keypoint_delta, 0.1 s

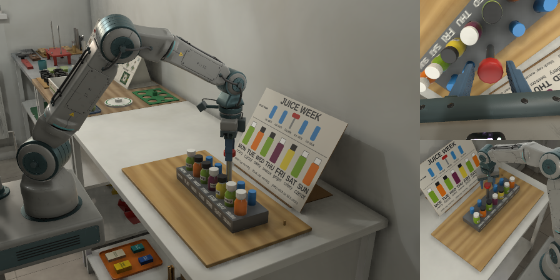R 64 576 1279, 1 100 0, 15 0 99, 50. Base. Camera 1576, 0 38 92, 100 -1 0

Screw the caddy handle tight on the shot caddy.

R500499501501500499499500499
